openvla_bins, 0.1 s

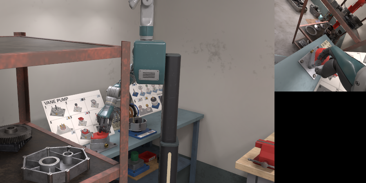R -174 218 1738, -4 97 23, -40 20 -89, 28, tips 15 25 124, 23 69 125, 5 66 124, -10 40 66, -22 39 60. Base. Camera 706, 3 -97 -23

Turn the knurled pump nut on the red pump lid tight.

128 128 127 130 93 119 79 128 128 128 128 128 128 128 128 128 128 128 128 128 128 128 128 128 128
